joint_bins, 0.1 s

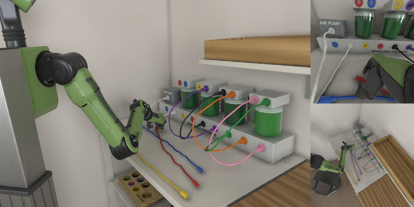R joints 3 27 106 -69 81, 540 -343 15, 45 22 -87, 46 -89 1, 15, tips 17 26 107, 17 67 108, 7 44 74, -10 40 66. Torso joints 736. Base. Camera -635 -637 508, 93 23 -28, 22 -97 -6

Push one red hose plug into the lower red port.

128 127 125 131 127 35 128 130 128 128 126 129 128 128 128 128 128 128 128 128 128 128
